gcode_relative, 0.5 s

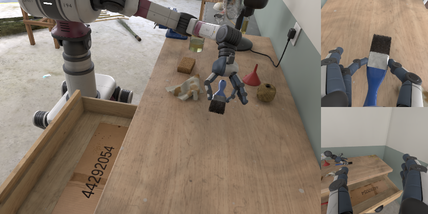R 482 50 1322, 45 89 -7, 89 -43 16, 126, tips 0 -75 145, 23 74 147, 0 74 147, -23 74 147. L 388 730 954, 72 3 -69, 1 -100 -2, 44, tips 0 40 144, 23 -79 144, 0 -22 146, -23 -86 142. Camera 1162 613 1486, -78 -10 -62, -18 98 6

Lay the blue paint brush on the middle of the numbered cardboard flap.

T1 G91 G1 X0.0 Y0.1 Z0.0
T2 G91 G1 X51.7 Y-91.6 Z0.3 A0.6 B-0.1 C1.1 S29.9
